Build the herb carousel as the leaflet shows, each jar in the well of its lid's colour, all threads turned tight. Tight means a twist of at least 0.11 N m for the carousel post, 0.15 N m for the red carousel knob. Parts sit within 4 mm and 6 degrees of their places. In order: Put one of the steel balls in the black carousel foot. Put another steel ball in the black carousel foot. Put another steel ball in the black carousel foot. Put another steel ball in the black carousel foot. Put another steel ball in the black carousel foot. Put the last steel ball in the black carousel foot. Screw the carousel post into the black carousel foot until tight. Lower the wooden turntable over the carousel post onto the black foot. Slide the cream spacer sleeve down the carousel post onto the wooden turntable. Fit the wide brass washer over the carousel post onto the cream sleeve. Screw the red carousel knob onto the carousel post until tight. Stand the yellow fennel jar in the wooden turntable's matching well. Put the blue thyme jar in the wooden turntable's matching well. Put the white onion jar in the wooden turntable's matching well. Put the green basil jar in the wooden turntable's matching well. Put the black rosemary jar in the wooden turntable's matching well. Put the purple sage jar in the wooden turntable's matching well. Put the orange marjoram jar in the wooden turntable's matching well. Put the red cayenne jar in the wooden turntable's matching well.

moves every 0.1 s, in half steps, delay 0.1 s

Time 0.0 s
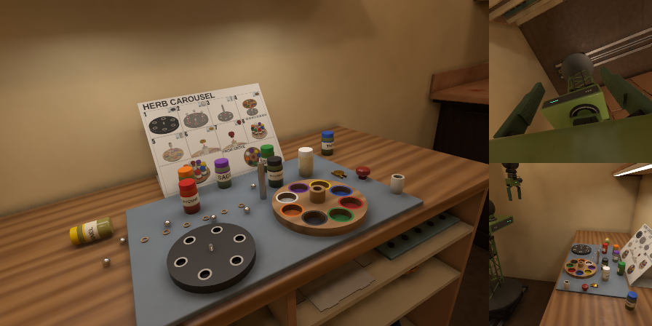C523 R538487235500600500594500533104e561334166

hold
R494506506
R483514515500500500494
R467526534
R451540551500500500496
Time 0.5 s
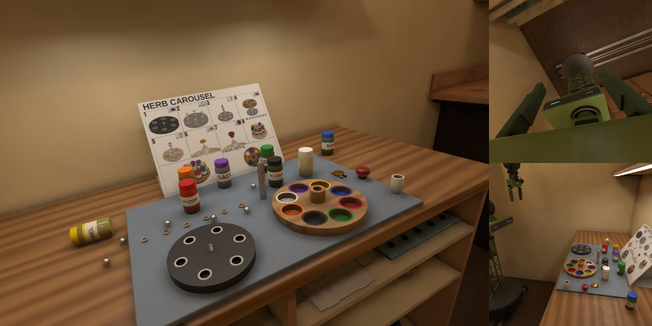C523 R535489238500600500594500533098e560335169

R438552561
R434554565500500500495
R434554565
R433554566501500502495
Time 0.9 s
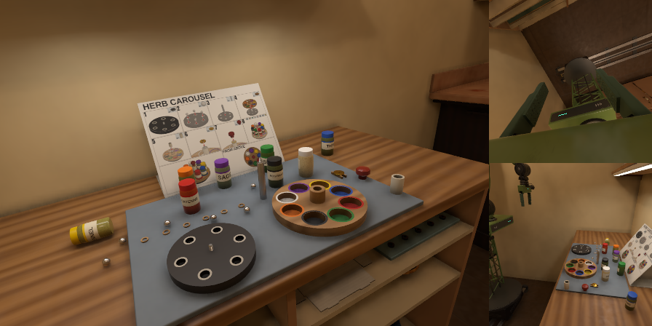C523 R522500250501600499594499533089e549338191

R433556566
R433554566501500502496
R433554566
R433556566501500502495
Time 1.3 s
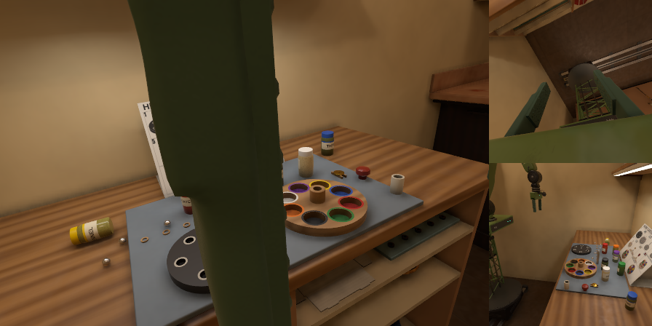C523 R508512265501600499594500533080e535346213

R434556565
R434554565503500501496
R433554566
R433554566500500500495
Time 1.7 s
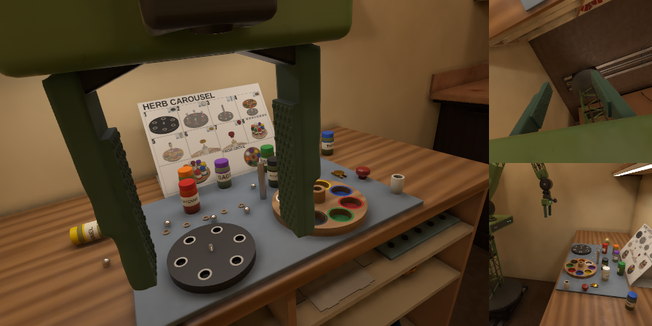C523 R493524279501600500594500533071e522357230

R433554566
R433554566501502502496
R432554565
R434554565501500502495
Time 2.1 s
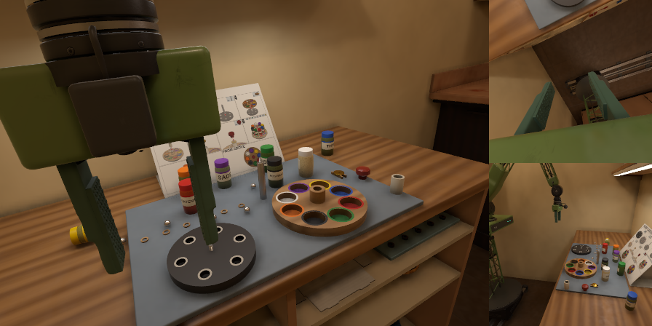C523 R478536293501600499595500532062e509369245

R435556567
R434554568503500501496
R433554566
R432554565501500502495
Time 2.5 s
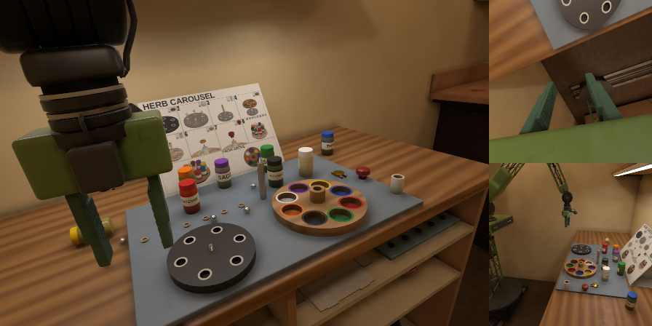C523 R464548307501600500595500532053e498383257

R433554566
R435556567501500502496
R434554565
R433554566500500500495
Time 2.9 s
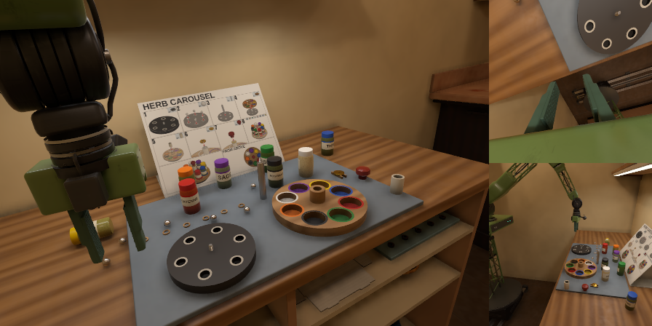C523 R449560321500600499595500532043e488399267

R433554566
R433556566503500501496
R434554565
R433554566501500502496
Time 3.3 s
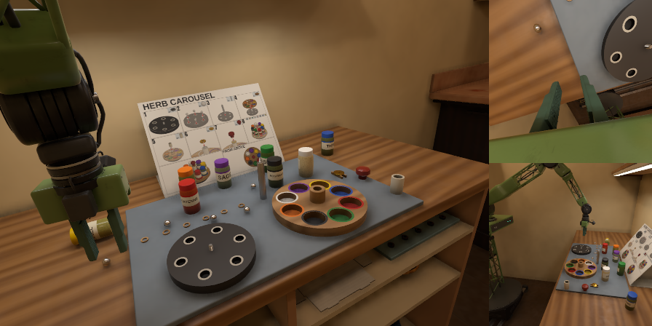C523 R434571335501600499595500532034e478416275

R435554567
R436554564
R447542551
R463530536
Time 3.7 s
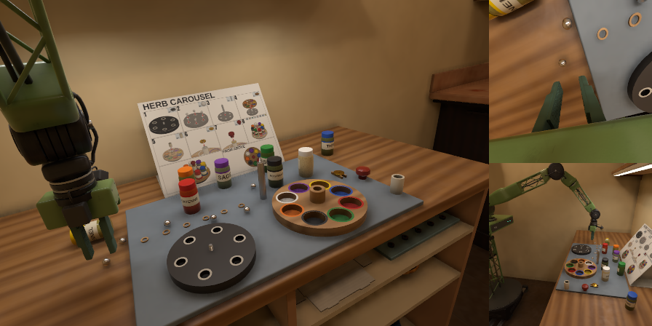C523 R420583349500600499595500532030e470436283

R482514520
R494504509503500501497
hold
hold
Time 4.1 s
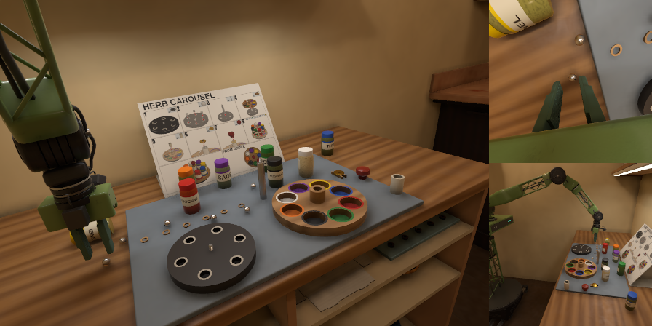C523 R417586352500600500595500532027e468444285

hold
hold
hold
R503516501
R507530503
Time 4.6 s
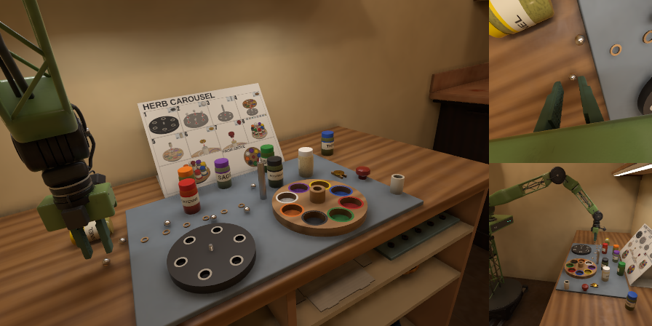C523 R417586352500600500595500532027e468444285

R507538503
R503534501498500501500
R500522500
hold
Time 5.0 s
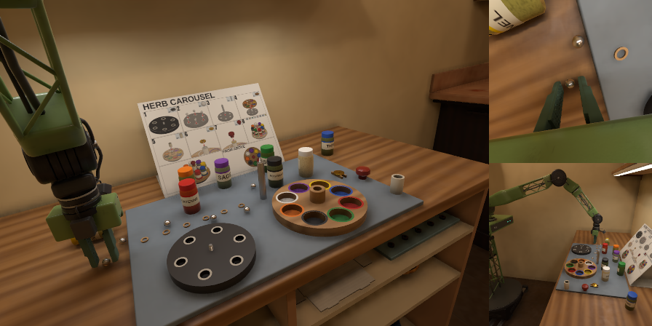C523 R418593353500600500595500532027e467449287

hold
hold
R500500500500500500485
hold
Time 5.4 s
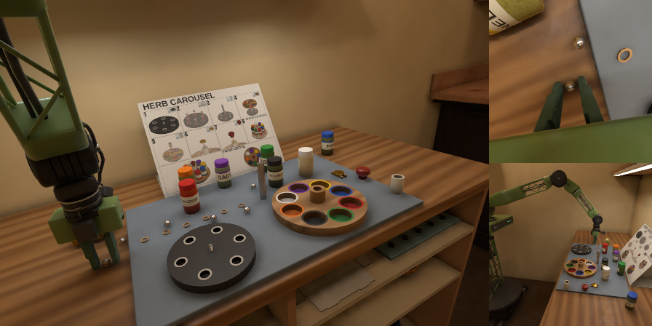C523 R418594353500600499595500532027e467449287

hold
hold
R500498500
R502488499
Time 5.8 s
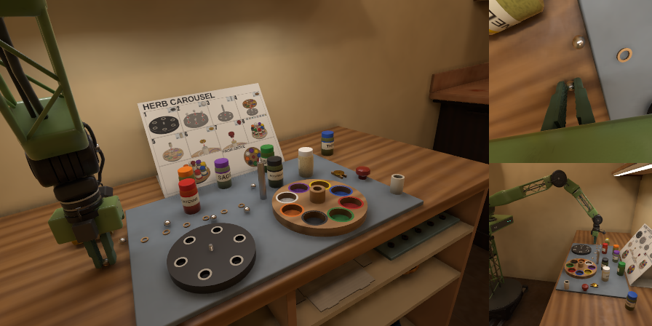C523 R418594353500600499595501532015e467449287

R510474497
R534468487
R559470478
R580474473
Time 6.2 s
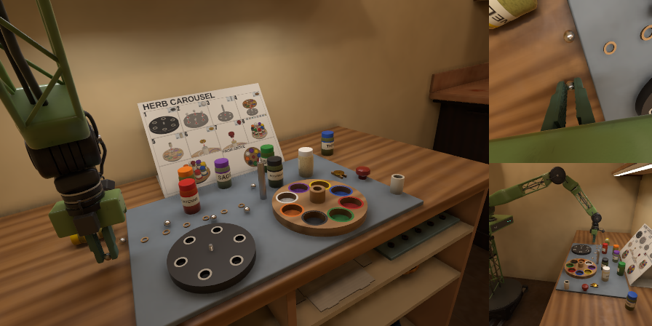C523 R423589351500600500595501532015e469444286

R592478470
R595480468
R594482467
R594482467
